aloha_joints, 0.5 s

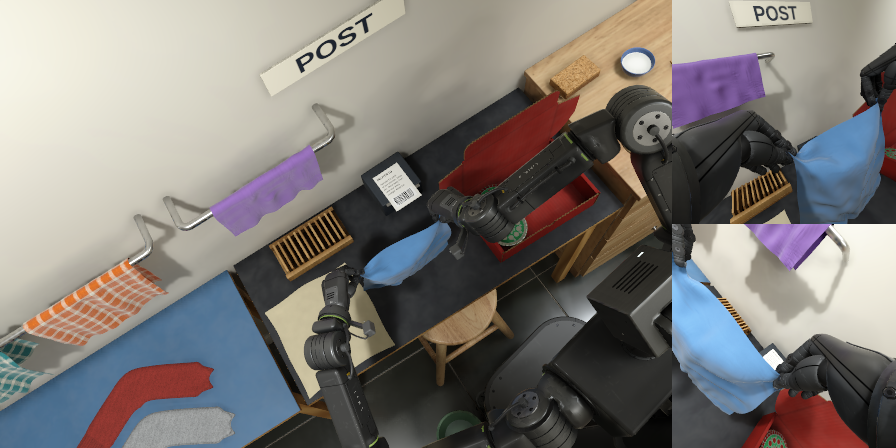R joints 139 10 -118 110 87 -61 97, 480 38 282, 8 1 -100, 100 4 8, 0, tips 13 37 105, 20 43 106, 5 41 107, -11 38 102, -23 40 92. L joints 38 66 -17 108 -76 56 -172, 517 248 282, 9 -62 -78, -86 35 -37, 0, tips 11 -39 105, 19 -43 106, 2 -42 107, -11 -38 102, -24 -40 92. Torso joints 658. Base. Camera 138 340 1502, 38 -10 -92, -67 -72 -19
[0.670, 1.148, -0.299, 1.878, -1.327, 0.981, -3.011, 0.00, 0.011, -0.039, 0.105, 0.019, -0.043, 0.106, 0.002, -0.042, 0.107, -0.011, -0.038, 0.102, -0.024, -0.040, 0.092, 2.420, 0.179, -2.066, 1.916, 1.517, -1.057, 1.698, 0.00, 0.013, 0.037, 0.105, 0.020, 0.043, 0.106, 0.005, 0.041, 0.107, -0.011, 0.038, 0.102, -0.023, 0.040, 0.092, 0.658, 0.000, 0.000, 0.000]

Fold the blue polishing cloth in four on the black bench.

[0.671, 1.148, -0.300, 1.877, -1.328, 0.981, -3.010, 0.00, 0.015, -0.064, 0.093, 0.016, -0.026, 0.099, 0.004, -0.033, 0.102, -0.011, -0.039, 0.102, -0.023, -0.040, 0.092, 2.420, 0.179, -2.066, 1.916, 1.517, -1.057, 1.698, 0.00, 0.015, 0.063, 0.093, 0.016, 0.027, 0.098, 0.004, 0.032, 0.102, -0.011, 0.038, 0.102, -0.023, 0.040, 0.092, 0.658, 0.000, 0.000, 0.000]
